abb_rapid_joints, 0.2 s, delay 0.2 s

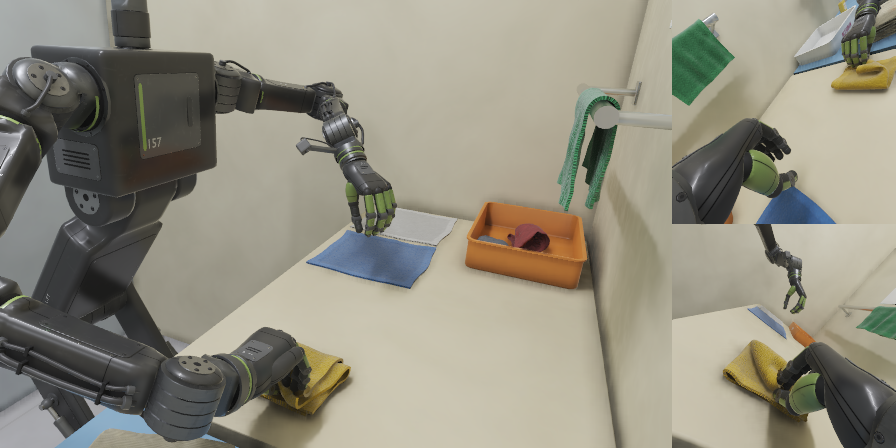R joints 41 52 -57 73 138 -68 -99, 456 -214 848, 3 51 -86, 4 86 51, 0, tips 15 36 124, 22 51 126, 5 51 127, -13 48 122, -28 49 109. L joints 73 68 -86 129 49 -44 40, 437 168 954, 15 -10 -98, -81 56 -18, 24, tips 15 -27 125, 21 -67 125, 4 -66 126, -12 -67 122, -28 -69 109. Torso joints 441. Base. Camera 739 -710 1293, -36 87 -34, 91 40 5
T_ROB_R: MoveAbsJ [41.0,52.2,-56.5,72.6,137.5,-67.9,-99.1], vmax, fine, tool0;
T_ROB_R: g_MoveTo 0.0;
T_ROB_R: Set_thumb [15.0,36.1,124.5];
T_ROB_R: Set_index [21.8,51.0,125.8];
T_ROB_R: Set_middle [4.6,50.9,127.2];
T_ROB_R: Set_ring [-12.9,47.5,121.8];
T_ROB_R: Set_little [-27.7,49.2,109.4];
T_ROB_L: MoveAbsJ [73.0,67.5,-86.3,128.5,48.9,-44.2,39.9], vmax, fine, tool0;
T_ROB_L: g_MoveTo 24.4;
T_ROB_L: Set_thumb [15.0,-27.0,124.7];
T_ROB_L: Set_index [21.2,-66.7,125.4];
T_ROB_L: Set_middle [4.2,-66.3,125.6];
T_ROB_L: Set_ring [-12.1,-67.3,121.5];
T_ROB_L: Set_little [-27.8,-69.2,109.2];
Set_torso [440.7];
Set_base [0.0,0.0,0.0];

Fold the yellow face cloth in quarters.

T_ROB_R: MoveAbsJ [41.2,52.5,-56.5,73.8,137.2,-67.2,-98.1], vmax, fine, tool0;
T_ROB_R: g_MoveTo 24.8;
T_ROB_R: Set_thumb [15.2,26.6,124.4];
T_ROB_R: Set_index [21.3,68.0,124.9];
T_ROB_R: Set_middle [3.7,66.9,124.9];
T_ROB_R: Set_ring [-12.9,65.7,121.9];
T_ROB_R: Set_little [-27.9,64.4,109.4];
T_ROB_L: MoveAbsJ [73.0,67.5,-86.3,128.6,48.9,-44.2,40.0], vmax, fine, tool0;
T_ROB_L: g_MoveTo 24.6;
T_ROB_L: Set_thumb [14.8,-26.3,124.4];
T_ROB_L: Set_index [21.2,-66.8,125.5];
T_ROB_L: Set_middle [4.3,-66.2,125.6];
T_ROB_L: Set_little [-27.7,-69.2,109.1];
Set_base [-0.1,-0.1,0.0];
